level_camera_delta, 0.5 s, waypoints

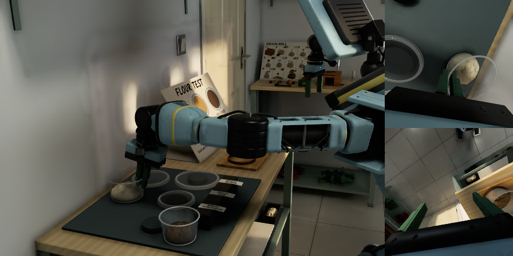R 509 386 1791, 0 100 0, -62 0 -78, 110. L -166 510 1164, -20 98 8, -91 -22 36, 7. Base. Camera 1370, -1 28 96, 100 3 0

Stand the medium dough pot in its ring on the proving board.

R500500500 L512451512500503501493
